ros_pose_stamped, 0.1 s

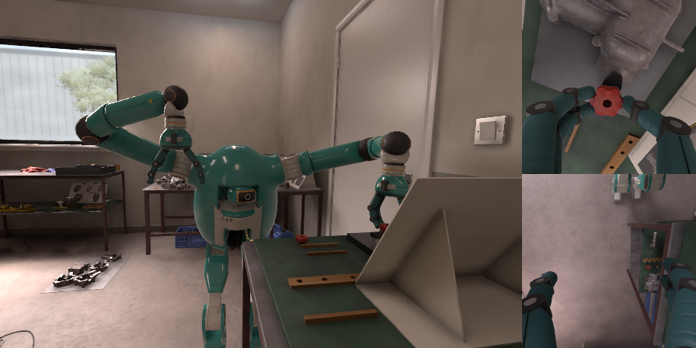R 369 -199 1083, 0 0 -100, 0 100 0, 126, tips 0 -75 146, 12 74 147, -12 74 147. L 498 411 963, 0 -2 -100, 93 37 -1, 31, tips 0 24 145, 12 -25 146, -12 -24 147. Base. Camera 1124 -63 1178, -98 15 -10, 15 99 2
right_pose: {position: {x: 0.3695, y: -0.1991, z: 1.0833}, orientation: {x: 0.000, y: -1.000, z: 0.000, w: 0.000}}
right_gripper: {position: 0.1261}
right_thumb: {thumb_x: 0.0000, thumb_y: -0.0749, thumb_z: 0.1456}
right_index: {index_x: 0.0115, index_y: 0.0736, index_z: 0.1467}
right_middle: {middle_x: -0.0115, middle_y: 0.0736, middle_z: 0.1467}
left_pose: {position: {x: 0.4979, y: 0.4114, z: 0.9630}, orientation: {x: 0.562, y: 0.827, z: -0.008, w: 0.006}}
left_gripper: {position: 0.0315}
left_thumb: {thumb_x: 0.0000, thumb_y: 0.0240, thumb_z: 0.1453}
left_index: {index_x: 0.0115, index_y: -0.0250, index_z: 0.1462}
left_middle: {middle_x: -0.0115, middle_y: -0.0242, middle_z: 0.1467}
base: {forward: 0.0000, left: 0.0000, turn_left: 0.000}

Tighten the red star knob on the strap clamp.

right_pose: {position: {x: 0.3692, y: -0.1990, z: 1.0834}, orientation: {x: 0.000, y: -1.000, z: 0.000, w: 0.000}}
left_pose: {position: {x: 0.4970, y: 0.4119, z: 0.9630}, orientation: {x: 0.645, y: 0.764, z: -0.009, w: 0.005}}
left_gripper: {position: 0.0158}
left_thumb: {thumb_x: 0.0000, thumb_y: 0.0088, thumb_z: 0.1402}
left_index: {index_x: 0.0115, index_y: -0.0130, index_z: 0.1422}
left_middle: {middle_x: -0.0115, middle_y: -0.0122, middle_z: 0.1426}
base: {forward: -0.0001, left: 0.0002, turn_left: 0.000}
